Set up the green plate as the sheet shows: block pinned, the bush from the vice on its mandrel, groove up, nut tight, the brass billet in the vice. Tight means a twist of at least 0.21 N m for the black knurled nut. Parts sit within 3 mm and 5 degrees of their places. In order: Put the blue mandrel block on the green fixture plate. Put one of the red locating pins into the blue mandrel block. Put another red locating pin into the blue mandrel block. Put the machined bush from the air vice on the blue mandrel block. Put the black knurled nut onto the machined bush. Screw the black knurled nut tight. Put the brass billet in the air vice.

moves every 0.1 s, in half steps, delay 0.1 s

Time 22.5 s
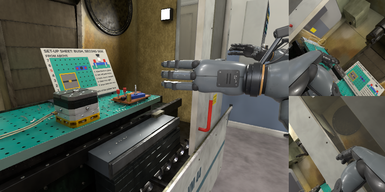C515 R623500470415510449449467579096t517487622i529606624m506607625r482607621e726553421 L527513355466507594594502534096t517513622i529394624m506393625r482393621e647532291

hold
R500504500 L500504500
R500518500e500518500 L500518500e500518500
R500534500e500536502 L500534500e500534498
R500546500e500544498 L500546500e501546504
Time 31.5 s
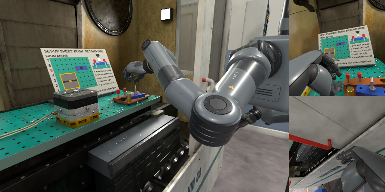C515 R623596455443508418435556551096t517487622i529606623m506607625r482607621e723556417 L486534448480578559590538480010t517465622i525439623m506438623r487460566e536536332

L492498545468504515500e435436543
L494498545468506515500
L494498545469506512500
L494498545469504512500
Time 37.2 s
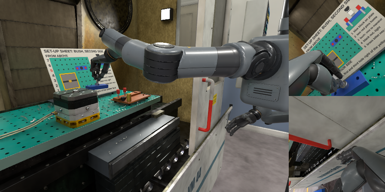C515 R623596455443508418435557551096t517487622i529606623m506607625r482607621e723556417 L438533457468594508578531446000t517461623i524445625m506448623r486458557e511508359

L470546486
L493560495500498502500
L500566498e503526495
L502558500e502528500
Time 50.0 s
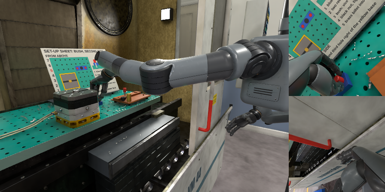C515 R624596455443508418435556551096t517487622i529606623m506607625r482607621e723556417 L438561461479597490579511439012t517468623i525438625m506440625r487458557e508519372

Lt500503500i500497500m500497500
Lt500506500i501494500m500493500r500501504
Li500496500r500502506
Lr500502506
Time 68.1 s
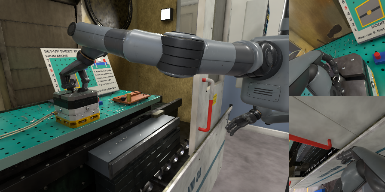C515 R624596455443508418435556551096t517487622i529606623m506607625r482607621e723556417 L431541409498600499599502487009t517473607i525438609m506456573r487460565e519503344

L498488500m500500497r500500497
L498466502t500495499i499508497m500500497r500500497
L501450510t501498500i500505498m500500497r500500497
L502460532m500500497r500499498
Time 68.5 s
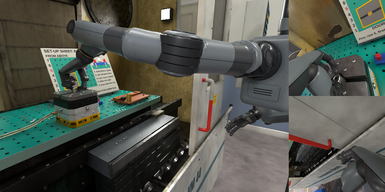C515 R623596455443508418435557551096t517487622i529606623m506607625r482607621e723556417 L430538409498600499599502487008t517472607i525438609m506456569r487460560e519501345

L501480552m500500497
L498490559r500498499e477498539
L497494567t500497498i499506497e470536547
L499498581t500498499i500505498
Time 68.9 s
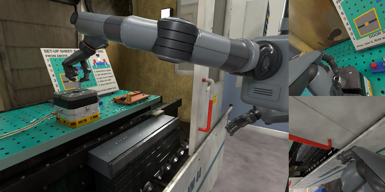C515 R624596455443508418435556551096t517487622i529606623m506607625r482607621e723556417 L430532419498600499599502488009t517472608i525438610m506456565r487458558e516496351

L501496593
L502494603
L502500601t501497499i500506497
L500510591i500505497
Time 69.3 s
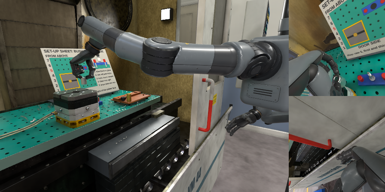C515 R623596455444508418435556551096t517487622i529606623m506607625r482607621e723556417 L430532438498600499599501487009t517472608i525438610m506456565r486457558e509505367

L501526566i500506497
L500544532t501496498m500500499r500500499
L501552508t501497498
L500544498t501498499i500504498
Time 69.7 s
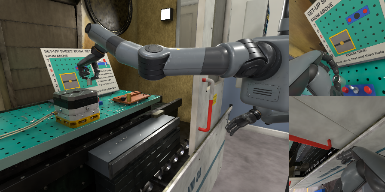C515 R624596455443508418435557551096t517487622i529606623m506607625r482607621e723556417 L431536453498600499599502487009t517472608i525438610m506456565r486457558e506509379

L500528498502500500500t500498499m500500501r500500501
hold
hold
hold
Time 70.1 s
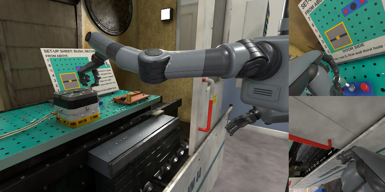C515 R623596455443508418435557551096t517487622i529606623m506607625r482607621e723556417 L430544453498600499599502487009t517472608i525438610m506456565r486457558e507511377

hold
L500500500
hold
L502506502
L502510502
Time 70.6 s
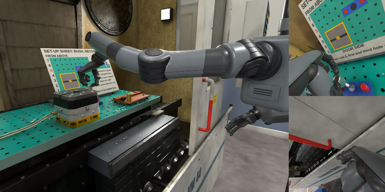C515 R623596455444508418435556551096t517487622i529606623m506607625r482607621e723556417 L431544453498600499599502487009t516472607i525438610m506456565r486457558e507511377

L502512502
L500510500
L500508500
L500508500
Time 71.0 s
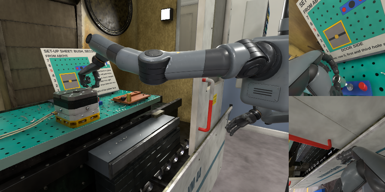C515 R623596455443508418435556551096t517487622i529606623m506607625r482607621e723556417 L431546453498600499599502487009t516472607i525438610m506456565r486457558e507512377

hold
hold
hold
L500510500e502512500
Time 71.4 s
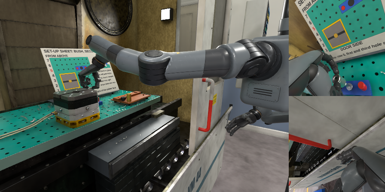C515 R623596455443508418435556551096t517487622i529606623m506607625r482607621e723556417 L431547453498600499599502487009t516472607i525438610m506456565r486457558e507513377

L500520500
L500528500
L500530500
L502530500
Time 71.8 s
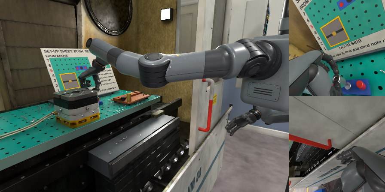C515 R623596455443508418435556551096t517487622i529606623m506607625r482607621e723556417 L431551453498600499599502487009t516472607i525438610m506456565r486457558e507515377

L502528500
L500520500
L500512498
L500506498
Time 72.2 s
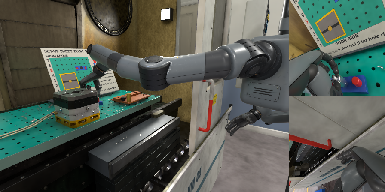C515 R623596455443508418435556551096t517487622i529606623m506607625r482607621e723556417 L431557453498600499599502487009t516472608i525438610m506456565r486457558e507517376

hold
Lt501499499i500505497
Lt501498499i500506497
Li500505498
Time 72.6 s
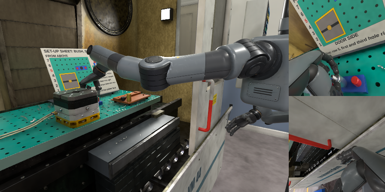C515 R624596455443508418435556551096t517487622i529606623m506607625r482607621e723556417 L431557453498600499599502487009t517472607i525438609m506456565r486457558e507517376

Lt500499500i500502500
Lt500501500i500499500
Lt500502500i500499500
Lt500502500i500498500
Lt499503500i500497500
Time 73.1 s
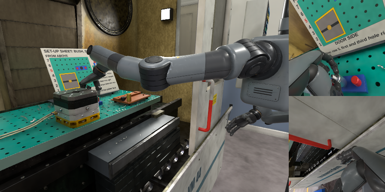C515 R624596455443508418435556551096t517487622i529606623m506607625r482607621e723556417 L431558453498600499599502487010t517473607i525436609m506456565r486457558e507517376

Lt500506502i501493500m500500502r500501501
Lt500504500m500501505r500501504
Lt501501500m500500506r500502506
Li500500499m500500506r500501505
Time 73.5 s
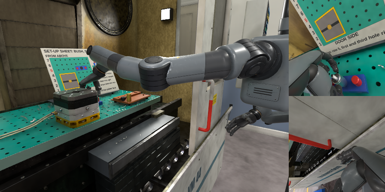C515 R623596455444508418435556551096t517487622i529606623m506607625r482607621e723556418 L431558453498600499599502487019t517479608i526430610m506456568r487458559e507517376

L500498500m500500504r500501504
L500486500m500500503r500500503
L500470502
L502452502
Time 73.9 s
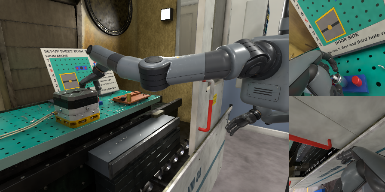C515 R623596455444508418435557551096t517487622i529606623m506607625r482607621e723556418 L431557453498600499599502487018t517478608i526430609m506456574r487460566e507516376

L502442500
L502450500
L502466500
L500484500
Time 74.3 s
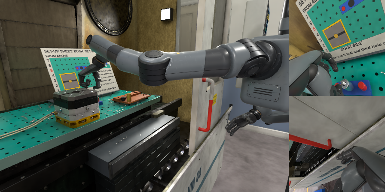C515 R624596455444508418435556551096t517487622i529606623m506607625r482607621e723556418 L431546453498600500599502487018t517478608i526430609m506456575r487459566e507512377

hold
L500500500
hold
Li500500501
Lt500502503i500496506m500500504
Lt500511512i501485514m500495523
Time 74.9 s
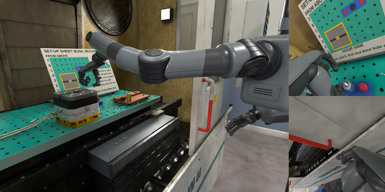C515 R624596455443508418435556551096t517487622i529606623m506607625r482607621e723556417 L431544453498600499599502487018t517478608i526430609m506456575r487459566e507512377

Lt499524515i502473514m500471543
Lt500529509i503471506m500448541
Lt500523501i502482500m500446523
Lm500467505
